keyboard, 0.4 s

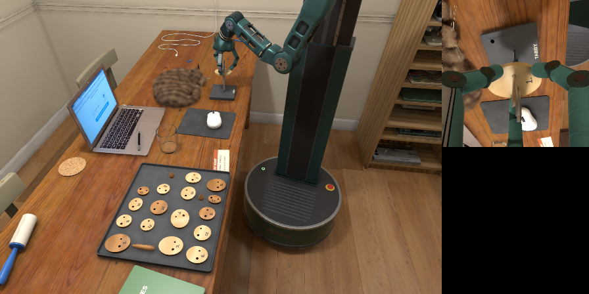R 2 690 1330, 0 100 0, 65 0 -76, 49, tips 0 -27 152, 28 16 152, -34 20 153. Base. Camera 827, -1 67 75, 100 2 0

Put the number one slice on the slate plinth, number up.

> f41 x15 thumb 0 -3 1 index 2 1 0 middle -2 1 0
